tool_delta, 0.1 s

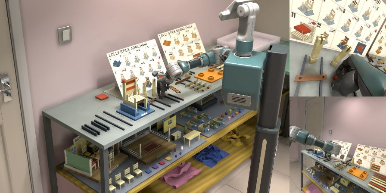R 94 1019 2138, -11 99 -3, -31 -1 95, 13, tips 15 27 124, 15 67 126, 6 44 74, -9 40 66, -21 39 60. Base. Camera 1037, 0 43 90, 100 -1 0

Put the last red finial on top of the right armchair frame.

R500499503500500500501t500501500i500500500m500500500r500500500l500500500 B500500500
